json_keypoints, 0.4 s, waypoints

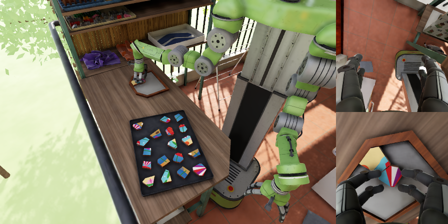R 163 -728 26, 0 0 -100, -89 -45 0, 38, tips 18 -28 131, 18 26 131, -18 20 131, -18 -26 131. L 396 290 39, 0 0 -100, 0 -100 0, 126, tips 18 74 147, 18 -74 147, -18 -74 147, -18 74 147. Base. Camera 875 202 872, -51 -48 -72, -68 73 -1
{"right": {"points": [163.2, -727.6, 145.9, 189.5, -714.5, 25.9, 137.3, -740.9, 25.9], "thumb": [18.1, -28.2, 131.2], "index": [18.4, 26.3, 130.8], "middle": [-18.4, 20.0, 131.0], "ring": [-18.4, -26.0, 130.8]}, "left": {"points": [396.1, 289.4, 159.4, 395.9, 216.6, 39.2, 396.0, 362.7, 39.5], "thumb": [18.4, 74.0, 146.6], "index": [18.4, -74.1, 146.5], "middle": [-18.4, -74.1, 146.5], "ring": [-18.4, 74.1, 146.5]}, "base": [0.0, 0.0, 0.000]}

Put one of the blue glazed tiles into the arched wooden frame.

{"right": {"points": [241.7, -613.9, 161.3, 277.3, -613.3, 41.4, 206.9, -615.1, 41.2], "thumb": [18.1, -33.1, 132.2], "index": [18.4, 32.7, 131.0], "middle": [-18.4, 32.3, 131.5], "ring": [-18.4, -33.1, 131.8]}, "left": {"points": [395.9, 289.7, 159.3, 395.9, 216.8, 39.2, 396.0, 362.9, 39.4]}, "base": [-0.1, -0.1, 0.000]}
